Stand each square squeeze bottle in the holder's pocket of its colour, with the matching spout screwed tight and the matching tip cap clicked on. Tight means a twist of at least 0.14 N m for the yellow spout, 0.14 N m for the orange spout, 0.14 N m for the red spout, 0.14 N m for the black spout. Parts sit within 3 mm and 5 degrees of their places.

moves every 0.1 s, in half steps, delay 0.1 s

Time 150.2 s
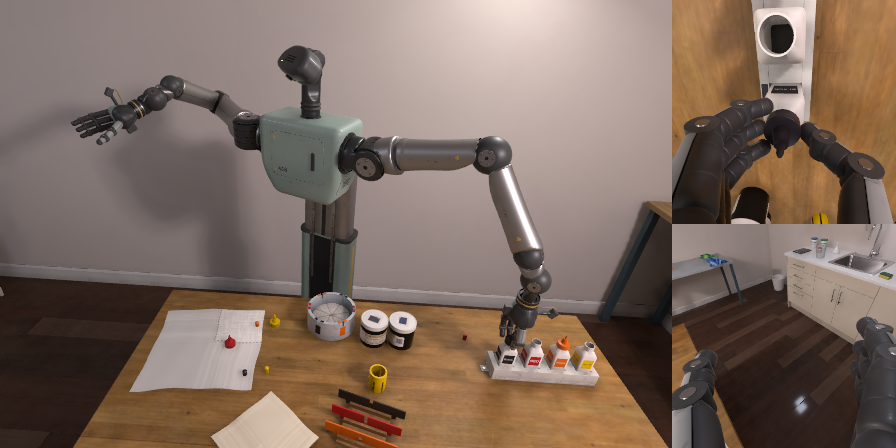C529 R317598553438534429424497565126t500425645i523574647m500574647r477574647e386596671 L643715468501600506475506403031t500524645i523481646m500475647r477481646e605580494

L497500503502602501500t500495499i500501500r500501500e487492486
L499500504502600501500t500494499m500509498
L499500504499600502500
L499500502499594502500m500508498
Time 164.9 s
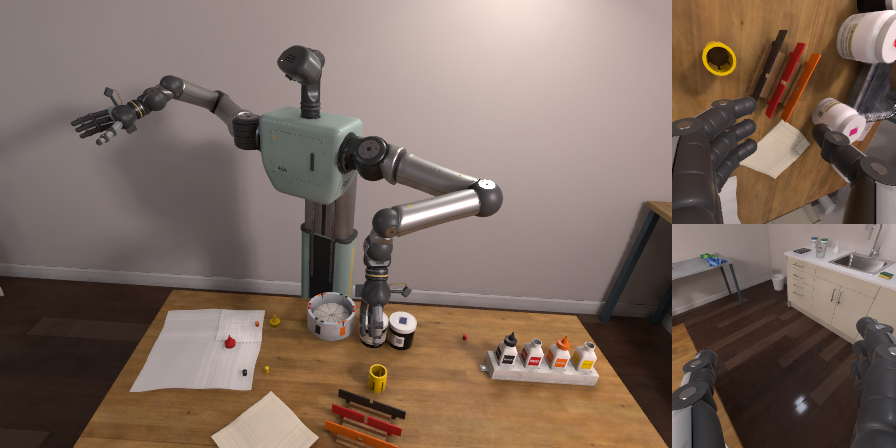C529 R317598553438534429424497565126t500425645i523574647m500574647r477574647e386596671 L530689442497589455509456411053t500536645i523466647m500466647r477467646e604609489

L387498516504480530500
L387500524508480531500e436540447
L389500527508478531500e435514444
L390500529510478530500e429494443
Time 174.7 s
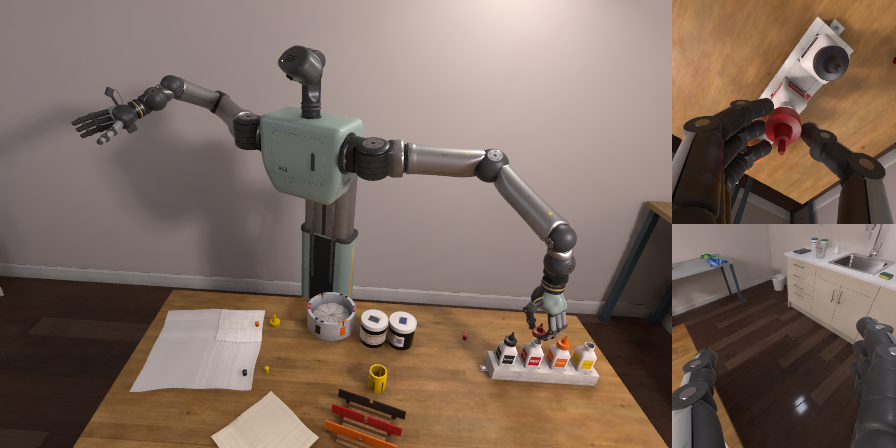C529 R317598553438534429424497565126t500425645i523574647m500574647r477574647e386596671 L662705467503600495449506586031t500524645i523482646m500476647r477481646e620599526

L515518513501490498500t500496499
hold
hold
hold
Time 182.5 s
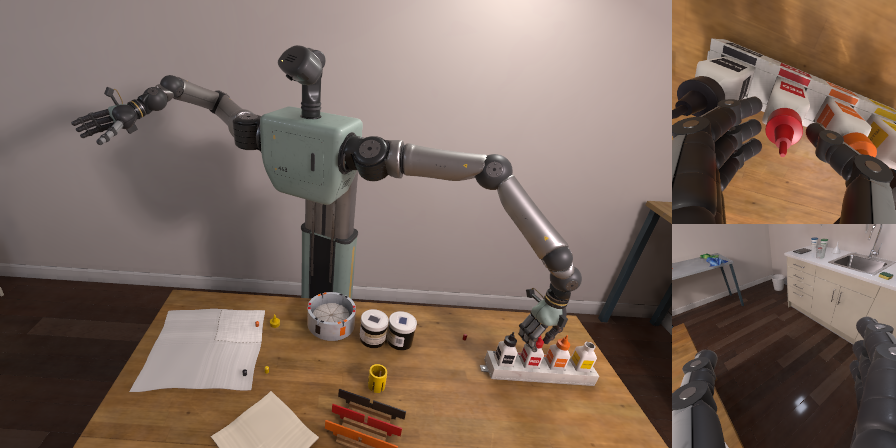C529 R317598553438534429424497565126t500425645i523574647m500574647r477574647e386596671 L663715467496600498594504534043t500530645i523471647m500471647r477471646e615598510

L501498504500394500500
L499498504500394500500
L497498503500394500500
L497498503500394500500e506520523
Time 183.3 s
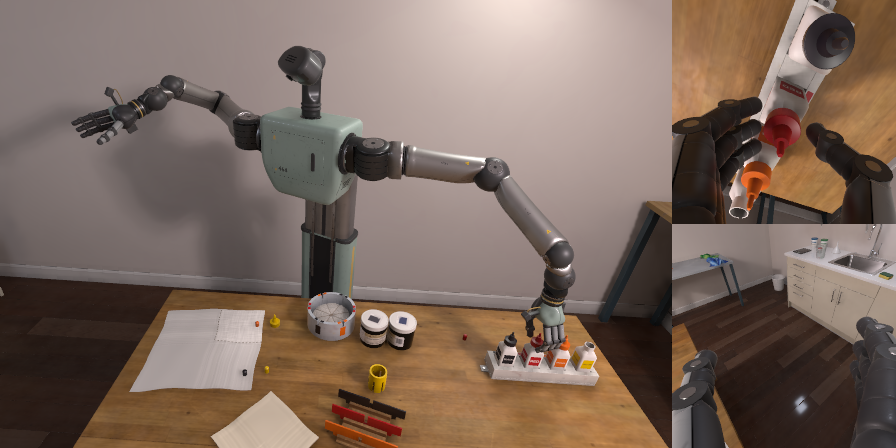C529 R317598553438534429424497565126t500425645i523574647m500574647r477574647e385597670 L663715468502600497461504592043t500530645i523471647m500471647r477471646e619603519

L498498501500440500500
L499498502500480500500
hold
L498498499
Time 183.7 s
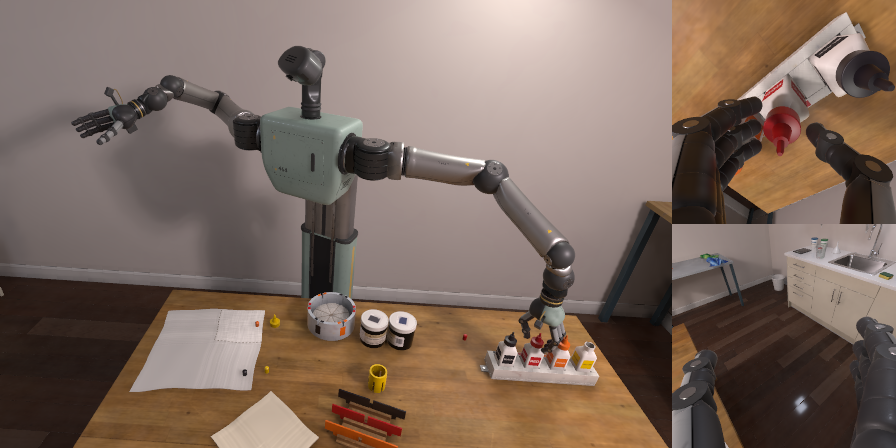C529 R317598553438534429424497565126t500425645i523574647m500574647r477574647e385597670 L663715468503600498430504571043t500530645i523471647m500471647r477471646e619605519

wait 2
Lt500496500i500504500m500504500r500503500
Lt500493500i500507500m500507500r500507500
Lt500490500i500510500m500510500r500510500
Lt500489500i500511500m500511500r500511500
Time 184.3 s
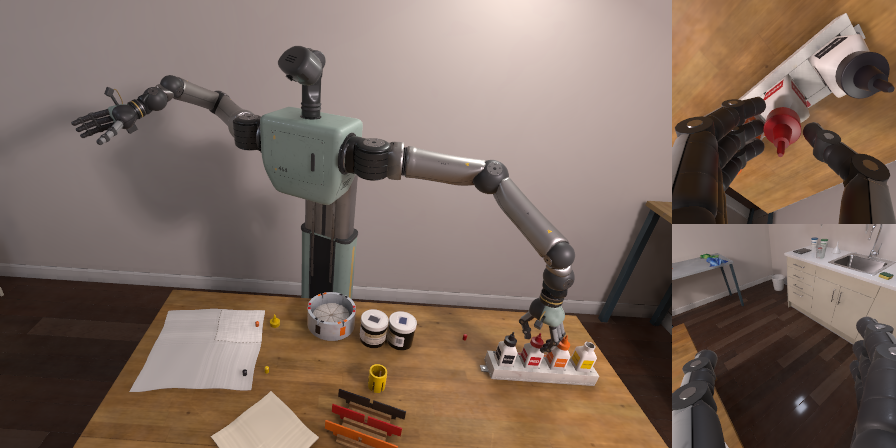C529 R317598553438534429424497565126t500425645i523574647m500574647r477574647e385597670 L663715468503600498430504572034t500526645i523476647m500475647r477475647e619605519

Lt500495498i500502499m500503499r500501499
Lt500490496i500502498m500507497r500501499
Lt500483492i500504497m500511495r500503497
Lm500513495r500505498
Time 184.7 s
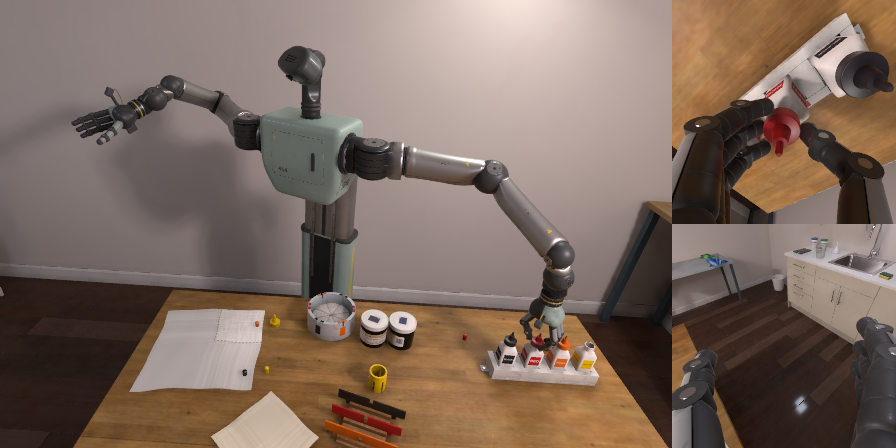C529 R317598553438534429424497565126t500425645i523574647m500574647r477574647e385597670 L663715468503600498430504572030t500522645i523482645m500475647r477481646e619605519

Lt500484494i500506498m500517495r500506498
Lt500486495m500520495
Li500505499r500503500
hold
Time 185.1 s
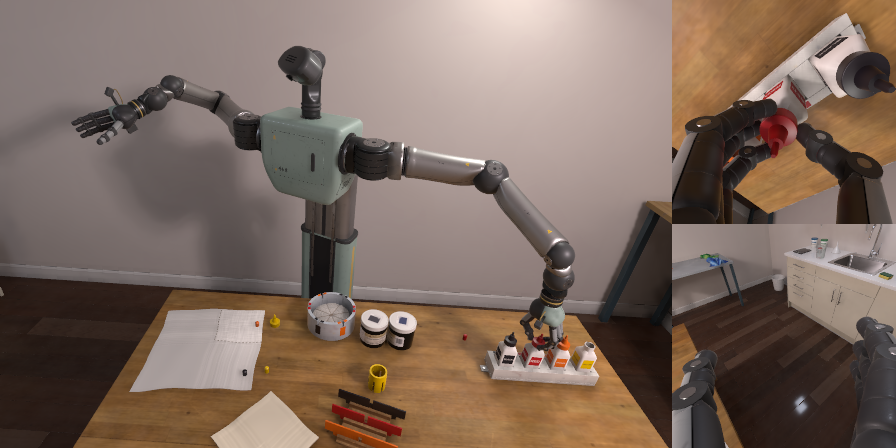C529 R317598553438534429424496565126t500425645i523574647m500574647r477574647e385597670 L663715468503600498430504572029t500519643i523485644m500473647r477487643e619605519

L499500502500524500500
L500500500500568500500
L500500500500598500500
L500500500499604502500
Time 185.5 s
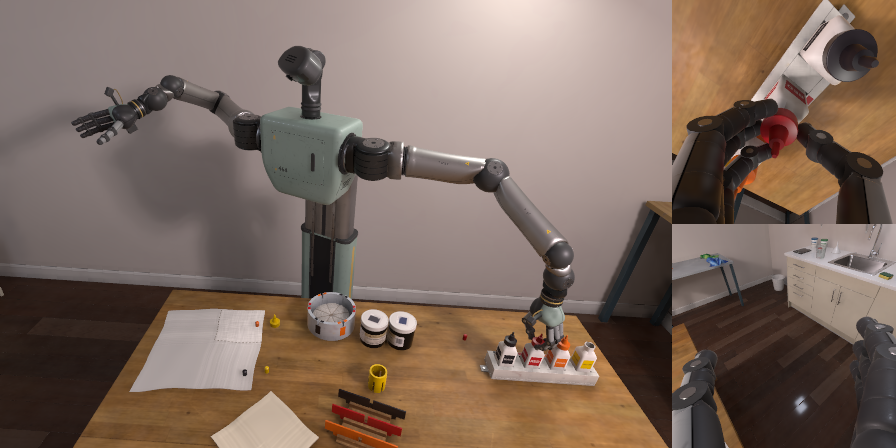C529 R317598553438534429424497565126t500425645i523574647m500574647r477574647e385597670 L663715468503600497458504591029t500520644i523485645m500473647r477488644e619604519

L500500500501606502500
L501500498502606501500t500485495i500504499m500521494
L499500498500606500500
L499500498500606500500
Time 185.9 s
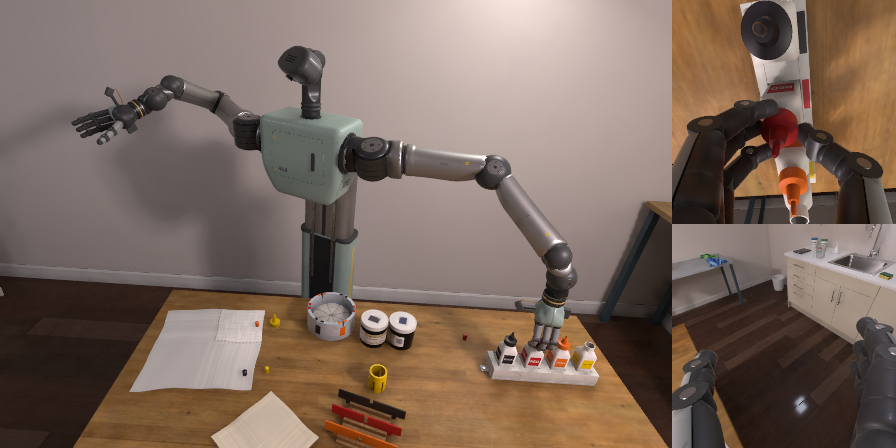C529 R317598553438534429424497565126t500425645i523574647m500574647r477574647e385597670 L663715467499600496536504593029t500520644i523486645m500474647r477488644e618600515

L498500499500604500500
L498500499500606500500
L497500497502606501500e493502479
L497500497502606501500
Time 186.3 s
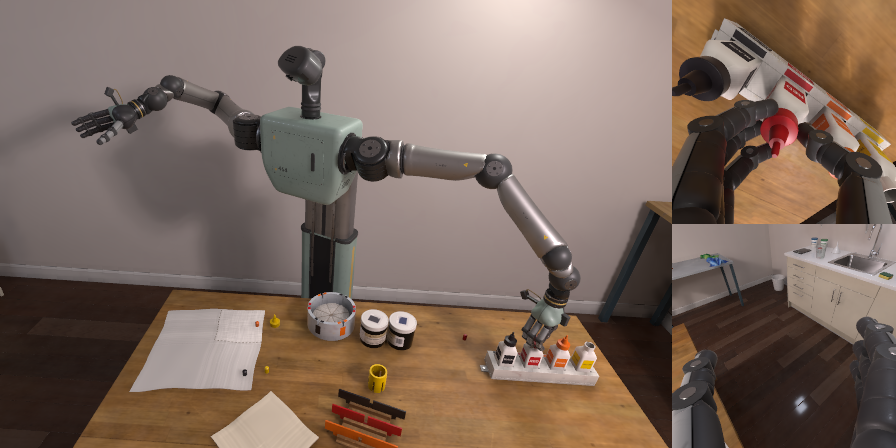C529 R317598553438534429424497565126t500425645i523574647m500574647r477574647e385597670 L663715467496600498592504538029t500520644i523486645m500474647r477488644e616598511

L496500499500606500500
L498500501500606500500
L498500501500608500500
L498500501500606500500
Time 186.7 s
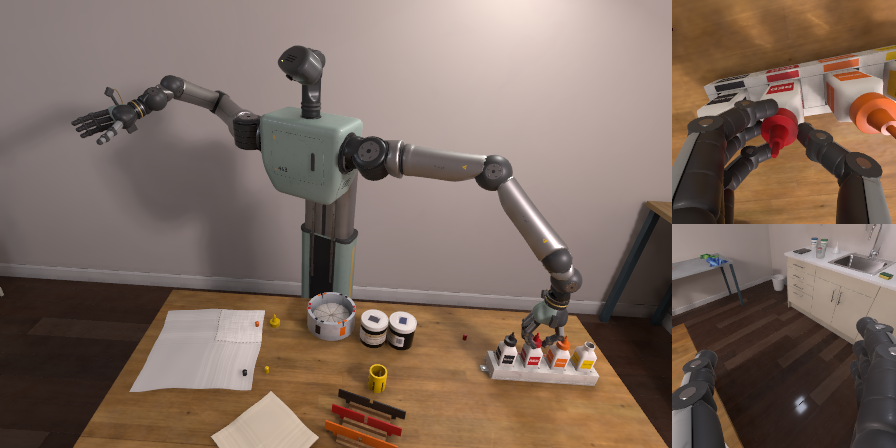C529 R317598553438534429424497565126t500425645i523574647m500574647r477574647e386596671 L663715467496600501591504459029t500520644i523486645m500474647r477488644e614597507

L498500501500604500500
L498500501502606501500
L497500503502608501500
L497500503500606500500
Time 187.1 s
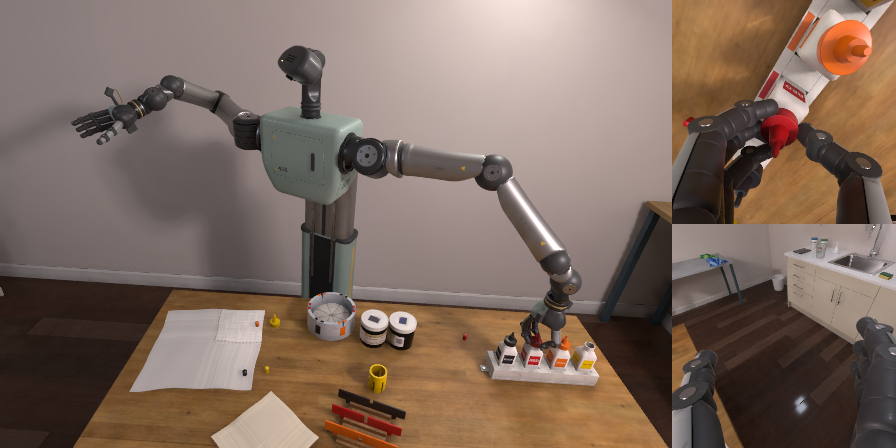C529 R317598553438534429424497565126t500425645i523574647m500574647r477574647e386596671 L662715467498600504534505406029t500520644i523486645m500474647r477488644e613596504

L499500504500596500500
L499500502500576500500e499496498
L499500502500560500500
L499500502500552500500
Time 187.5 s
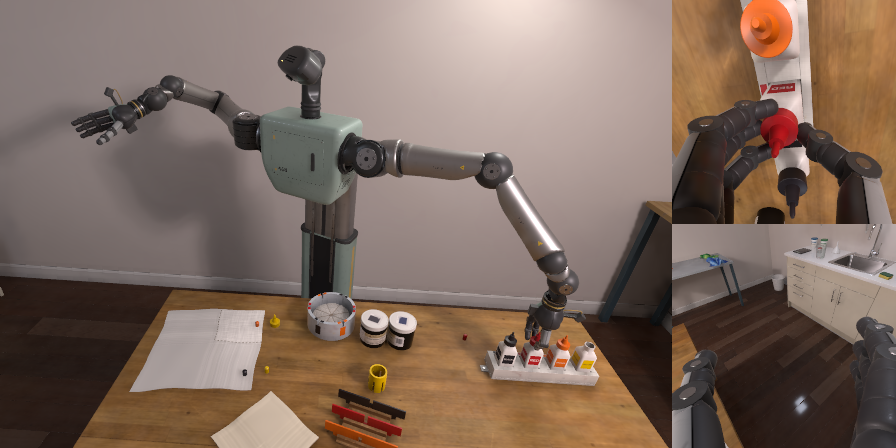C529 R317598553438534429424497565126t500425645i523574647m500574647r477574647e386596670 L662715467500600504469504405029t500520644i523486645m500474647r477488644e612594502

L501498502500548500500
L499498502500546500500
L499500502500544500500
L501500502500544500500
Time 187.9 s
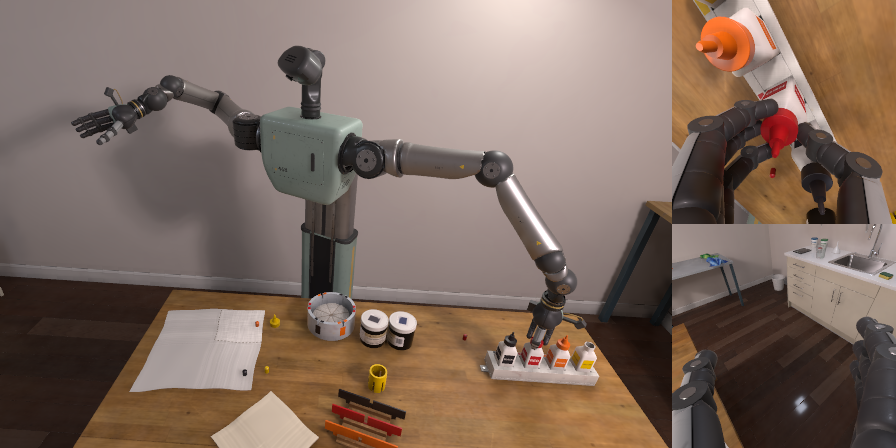C529 R317598553438534429424497565126t500425645i523574647m500574647r477574647e385597670 L662715467502600504437504422029t500520644i523486645m500474647r477488644e611592502

L501498502500536500500
L499498502500482500500
hold
hold
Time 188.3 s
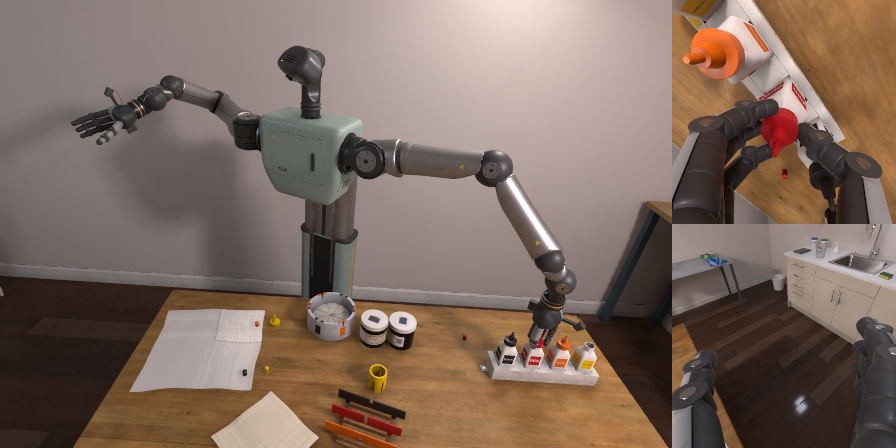C529 R317598553438534429424497565126t500425645i523574647m500574647r477574647e385597670 L662715467502600504433504426029t500520644i523486645m500474647r477488644e611592501

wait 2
Lt500493498i500502499m500511497
Lt500501500i500501500m500501500
Li500499500m500499500r500499500
hold
Lt500500499i500498500m500499500r500498500
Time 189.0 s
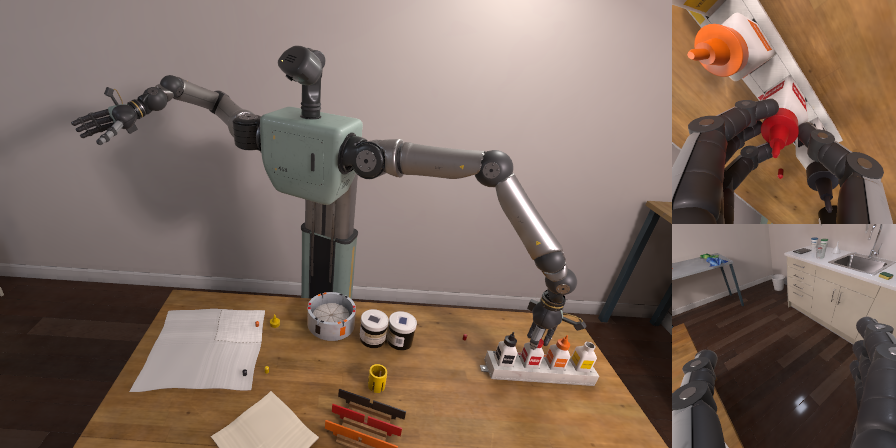C529 R317598553438534429424497565126t500425645i523574647m500574647r477574647e385597670 L662715467502600504434504425032t500522645i523486645m500472648r477488644e611592501

Lt500501500i500498500m500499500r500498500
Lt500505500i500494500m500496500r500494501
Lt500510500i500485501m500492499r500487502
Lt500512500i500484501m500491499r500483502
Lt500510500i500487501m500494499r500486501
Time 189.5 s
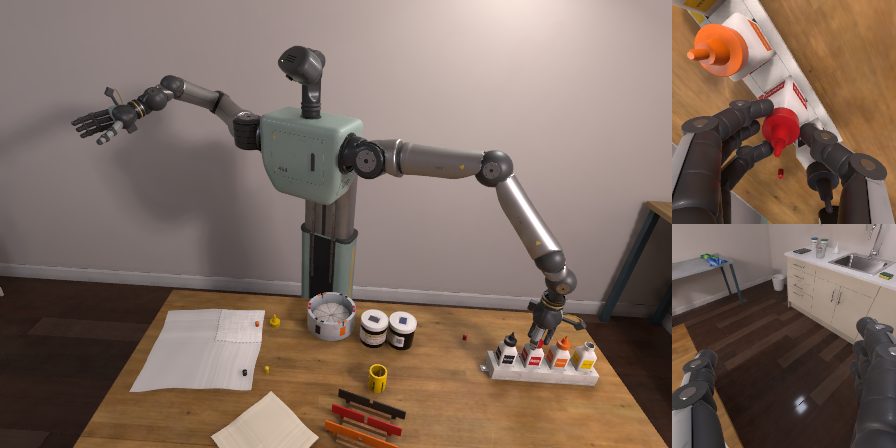C529 R317598553438534429424497565126t500425645i523574647m500574647r477574647e386597670 L662715468502600504434505425040t500526644i523479645m500468647r477481645e611592501

Li500493501m500498500r500491501
Lm500501500
Lm500503500
Lm500503500r500499500
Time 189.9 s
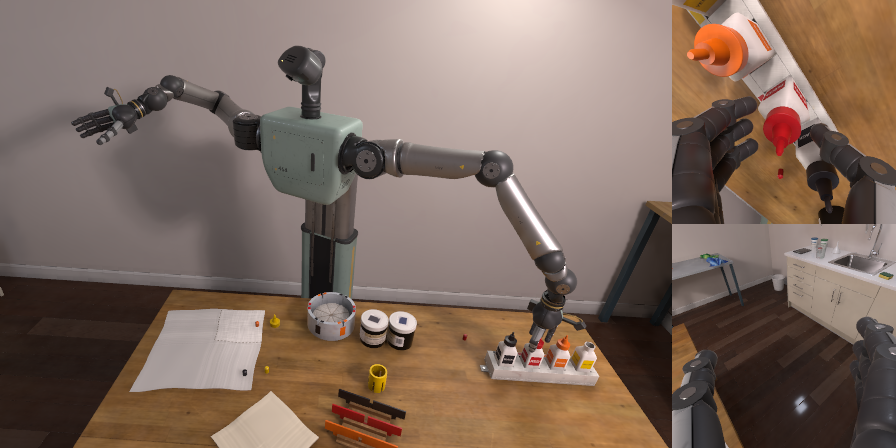C529 R317598553438534429424497565126t500425645i523574647m500574647r477574647e386597670 L662716467502600504434504425054t500535644i523466647m500463647r477467647e611592501

L498482499r500499500
L496454499
L489428495499496498500m500501500
L473416486497492497500
L448426471494490492500
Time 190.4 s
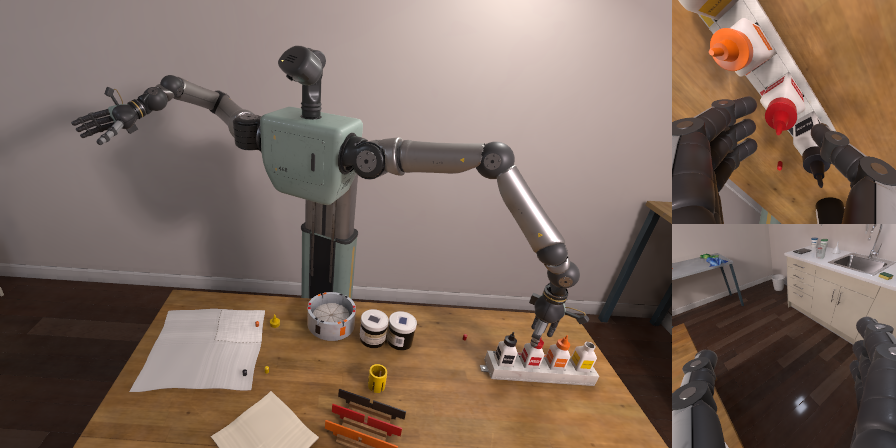C529 R317598553438534429424496565126t500425645i523574647m500574647r477574647e386596670 L661707467503600504435505425053t500535644i523466647m500465647r477466646e610584503

L420454453488490484500
L400478441483492481500e490454520
L397492438480492482500
L397496438476492483500
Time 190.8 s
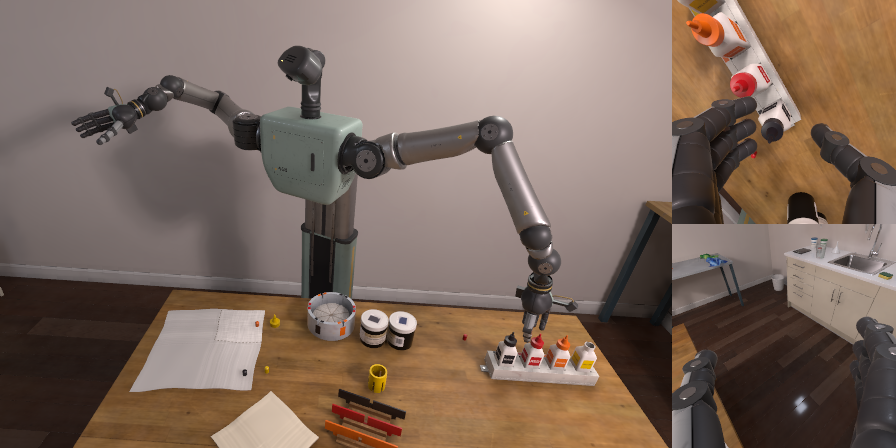C529 R317598553438534429424497565126t500425645i523574647m500574647r477574647e385597670 L645696457513599495441504420052t500535644i523466647m500466647r477466646e607570507

L398498442475494485500
L395500445474494489500
L391502451471494492500
L390502457473494494500
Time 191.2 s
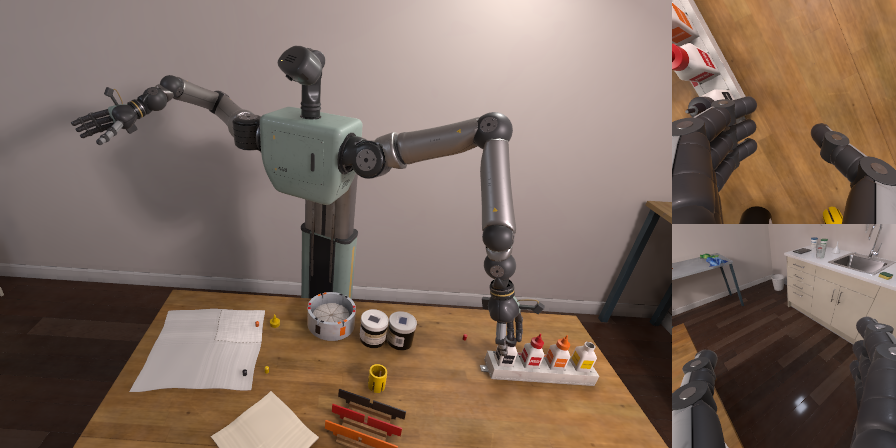C529 R317598553438534429424497565126t500425645i523574647m500574647r477574647e385597670 L622695444525594478445495417052t500535644i523466647m500466647r477466646e607569507

L385500459475494501500
L387500466479496507500
L387500472485496510500
L385500480490496514500
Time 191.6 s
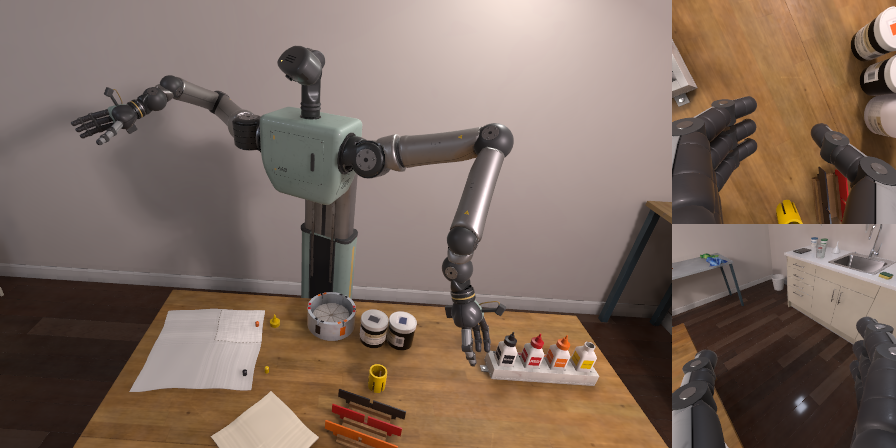C529 R317598553438534429424497565126t500425645i523574647m500574647r477574647e385596670 L597695434527589462449480417052t500535644i523466647m500466647r477466646e608576504

L383500486491496516500
L382500492493496517500
L383500496493496517500
L382500504495496519500
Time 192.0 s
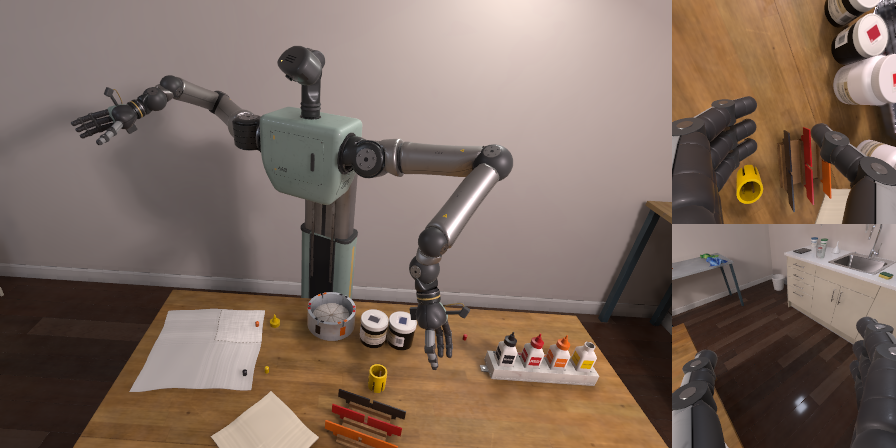C529 R317598553438534429424497565126t500425645i523574647m500574647r477574647e385597670 L571695431518588457455469417052t500535644i523466647m500466647r477466646e609590498

L383500511497496520500
L383500517497496520500
L383500523498496520500
L386500528499496518500e457590461
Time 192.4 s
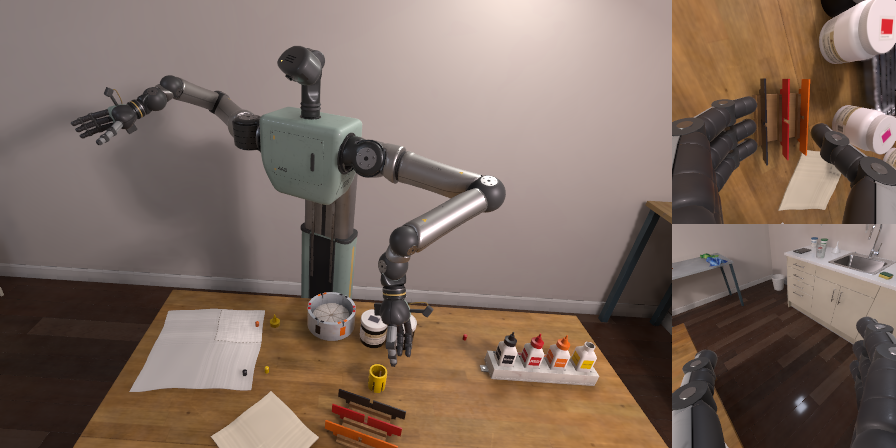C529 R317598553438534429424497565126t500425645i523574647m500574647r477574647e385597670 L545696433506589454463460416052t500535644i523466647m500466647r477466646e606610492

L386498535501496519500e450568455
L389498541500498521500e447540454
L392500551502498521500e443522451
L395498556505496520500e439516445
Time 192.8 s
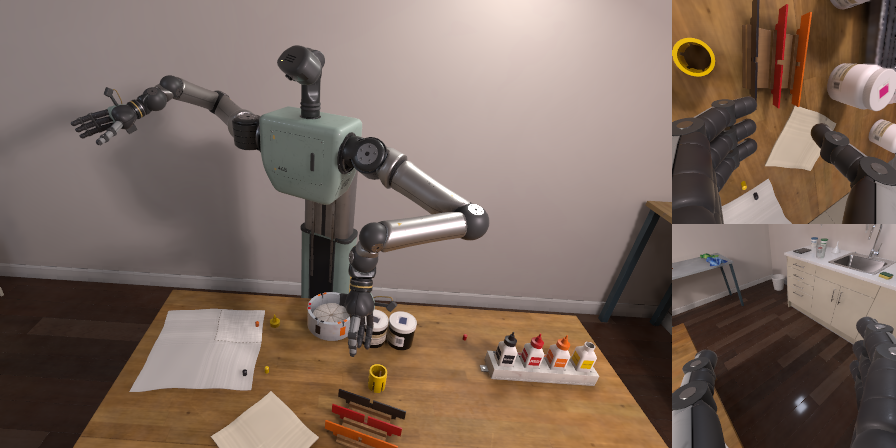C529 R317598553438534429424497565126t500425645i523574647m500574647r477574647e386596670 L519696440494589455471455415052t500535644i523466647m500466647r477466646e595625483

L400498561507496521500e434506446
L404500569509496521500e432496448
L409500574511498520500e427488448
L413504579517496515500e412478442
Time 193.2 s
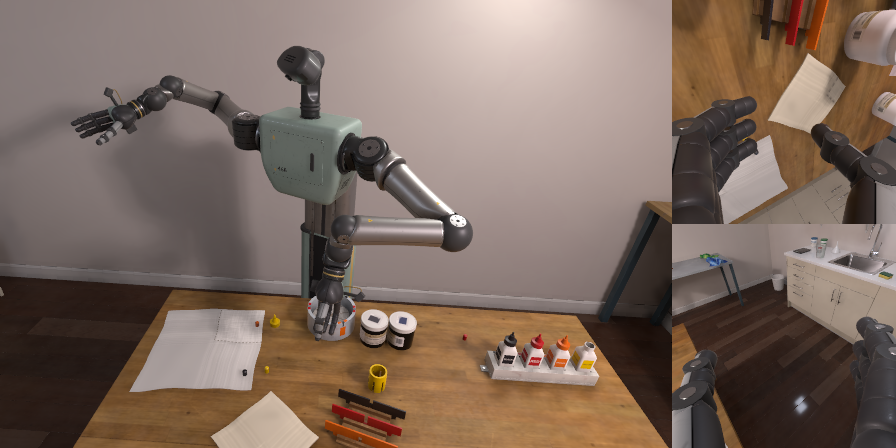C529 R316598553438534429424497565126t500425645i523574647m500574647r477574647e386597671 L497696454481589458481455413052t500535644i523466647m500466647r477466646e581626471

L418512583524496511500e403472446
L424522587527496506500e396466450
L433534589529494500500e388464456
L442544588531494494500e378462468
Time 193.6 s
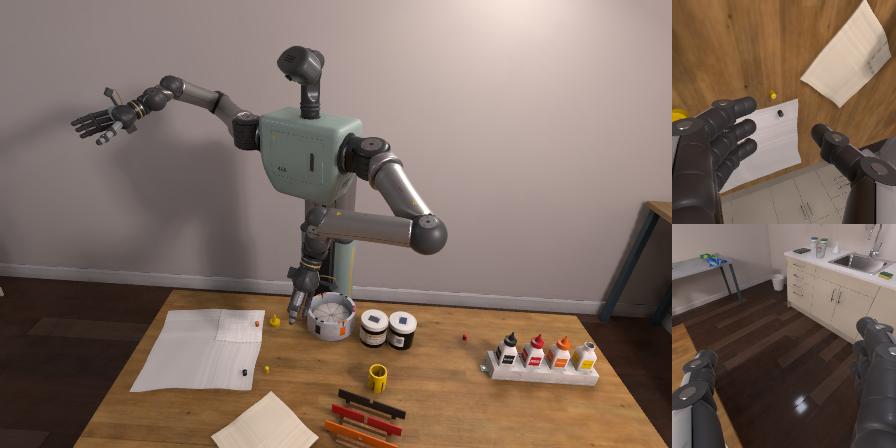C529 R316598553438534429424497565126t500425645i523574647m500574647r477574647e386597671 L478699472475593472487468406052t500535644i523466647m500466647r477466646e559621459

L448554587530494490500e379480480
L455564587527492487500e385516495
L464572585525492484500e397546511
L468574584522492479500e397554521
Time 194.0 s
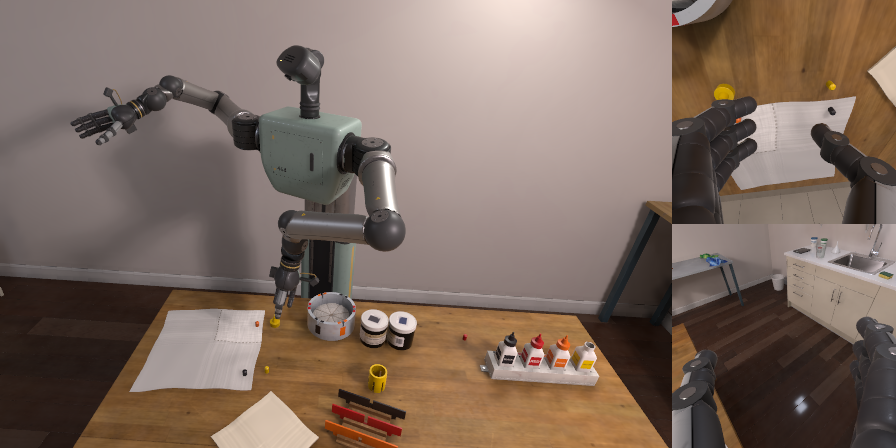C529 R316598553438534429424497565126t500425645i523574647m500574647r477574647e386597671 L466711491483598491491489401052t500535644i523466647m500466647r477466646e532618455

L469572581519492478500e386538528
L473564567513494483500e406532530
L482552549507494490500e443534526
L494534529
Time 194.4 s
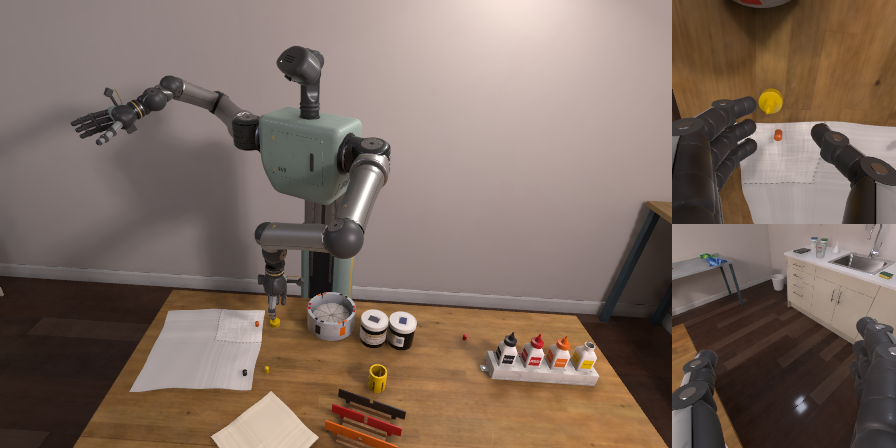C529 R316598553438534429424497565126t500425645i523574647m500574647r477574647e386597671 L459727509499600504496504400052t500535644i523466647m500466647r477466646e510627460

L499514510
hold
L502498499
hold
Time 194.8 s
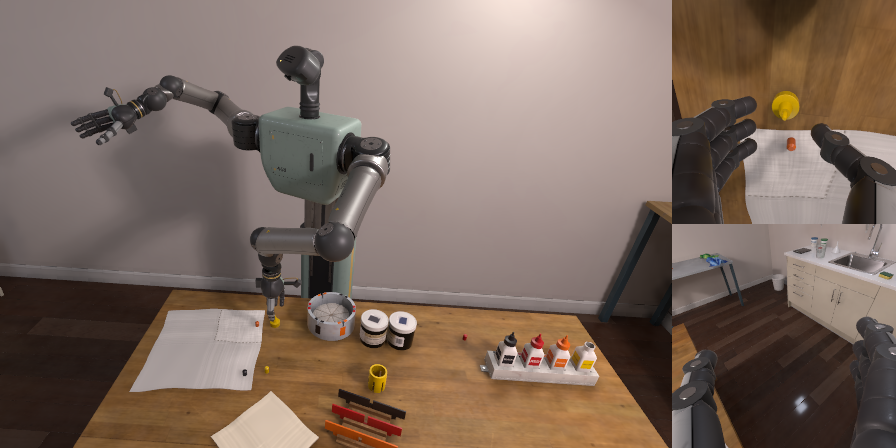C529 R317598553438534429424497565126t500425645i523574647m500574647r477574647e386597671 L458732512501600505498505400052t500535644i523466647m500466647r477466646e506631463

hold
hold
L504498501
hold
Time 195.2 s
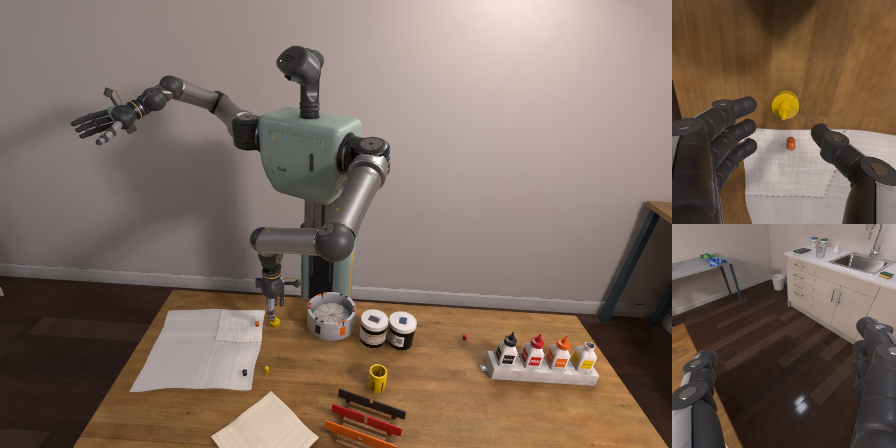C529 R316598553438534429424497565126t500425645i523574647m500574647r477574647e386597671 L458732512500600505498505400052t500535644i523466647m500466647r477466646e507631462

hold
hold
L504516501t500499501i500502500m500502500r500502500
L504532501t500500501i500501500m500501500r500501500
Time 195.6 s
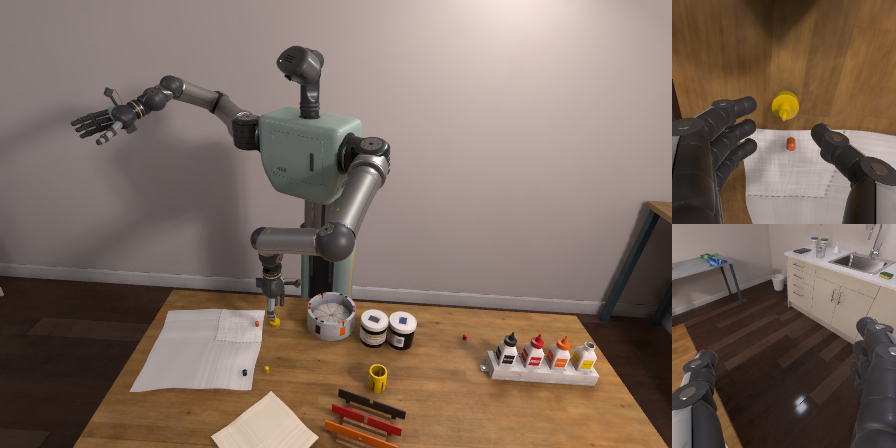C529 R316598553438534429424497565126t500425645i523574647m500574647r477574647e386597671 L458732512500600505498505400052t500535644i523466647m500466647r477466646e507631462

L506540502t500495500i500503500m500503500r500503500
L504542501t500499500i500501500m500502500r500501500
L503536503t500498500i500501500r500501500
L504528501t500491498i500505499m500505499r500505499
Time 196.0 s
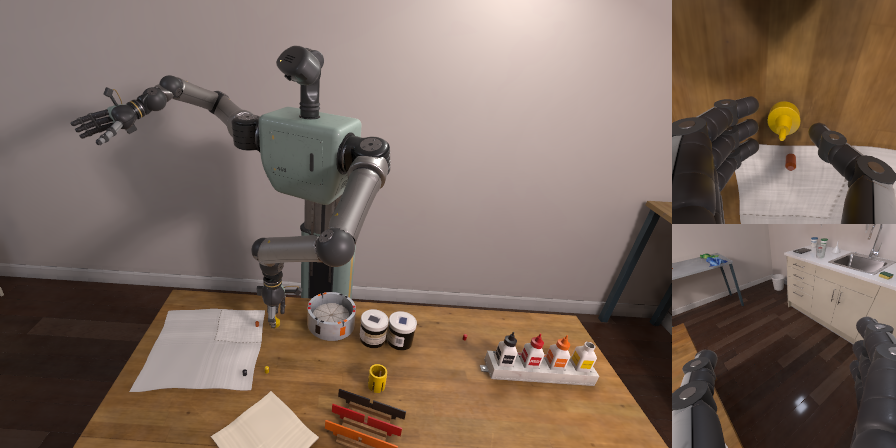C529 R316598553438534429424497565126t500425645i523574647m500574647r477574647e386597671 L459741512501600505498505400048t500533645i523468647m500468647r477468647e507636464

L502516501t500499500i500501500m500502500r500501500
Lt500496500i500502500m500503500r500502500
Lt500503500i500499500m500499500r500499500
Lt500502500
Lt500499500i500501500m500502500r500501500
Lt500496500i500504500m500505500r500504500
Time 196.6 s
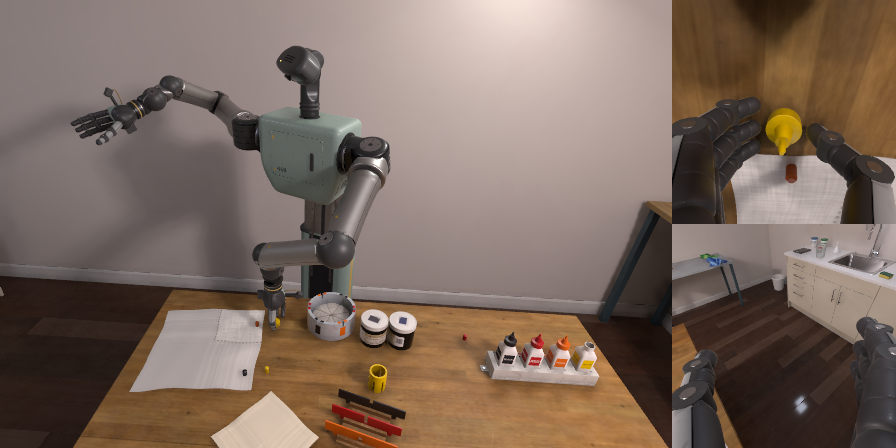C529 R316598553438534429424497565126t500425645i523574647m500574647r477574647e386597671 L459744512500600505498505400043t500531644i523470646m500470647r477470646e507638465

L502500501
Lt500496500i500504500m500505500r500504500
Lt500496500i500504500m500505500r500504500
Lt500496500i500504500r500504500
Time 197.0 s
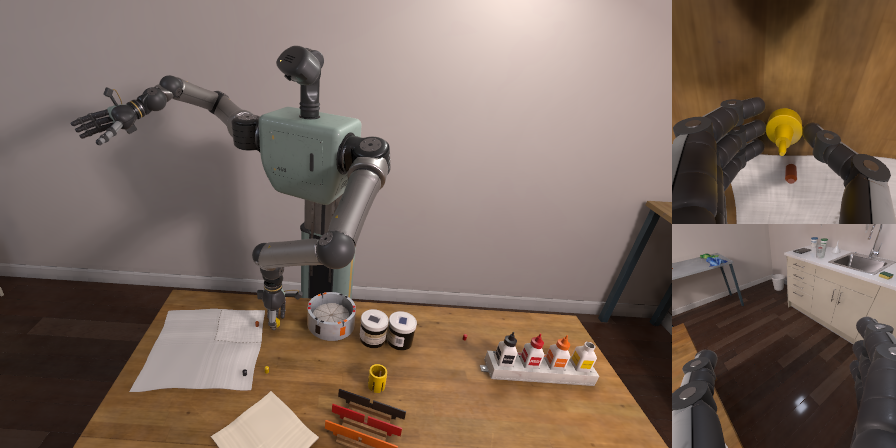C529 R316598553438534429424497565126t500425645i523574647m500574647r477574647e386597671 L459744512500600505498505400034t500527644i523474646m500476647r477474646e507638465

Lt500501500i500504500m500500499r500504500
Lt500497499i500501500m500502499r500501500
Lt500491497i500503499m500506498r500502499
L502496499t500484495i500505498m500509498r500505498
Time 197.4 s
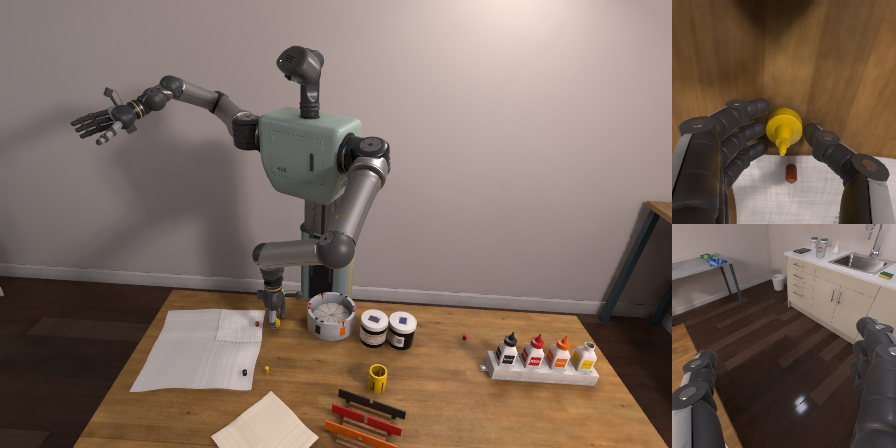C529 R316598553438534429424497565126t500425645i523574647m500574647r477574647e386597671 L459744512500600505498505400033t500526644i523478646m500476646r477478646e507638465

L504476495500496500500t500484495i500506498m500511497r500506498
L508452486499492502500i500505499m500513497r500505499
L519436464495480509500i500504500m500517496r500504500
L529432440491464518500t500490497i500503500m500519495e583454463
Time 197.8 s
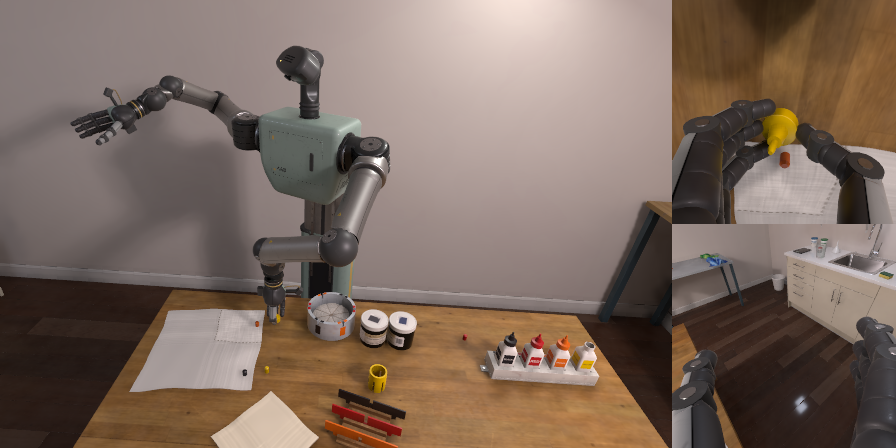C529 R316598553438534429424497565126t500425645i523574647m500574647r477574647e386597671 L459737510498600504503505400029t500519643i523484644m500473647r477484644e509635463

L535430429490458522500e601452466
L535430427489458524500t500492498m500515496e605452475
L533430426489458524500t500494499i500499501m500514497r500499501
L533430426488458521500t500495499i500498501m500513497r500498501
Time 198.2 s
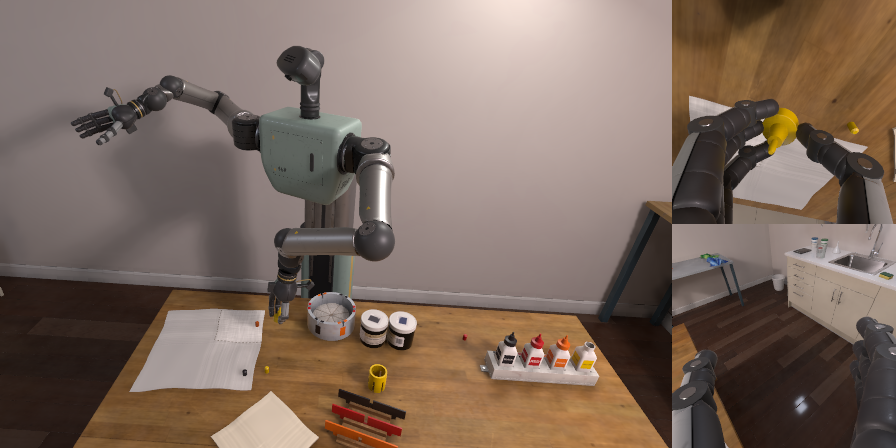C529 R317598553438534429424497565126t500425645i523574647m500574647r477574647e386597671 L466721494482598493534500406030t500520644i523486644m500473648r477486645e530625456

L535434427486460521500t500496500i500497501r500497501
L538436425486462521500t500497499i500497500m500511497
L544440423486460519500t500498500i500496501m500509498r500497501
L549446422486458519500t500499499r500497500
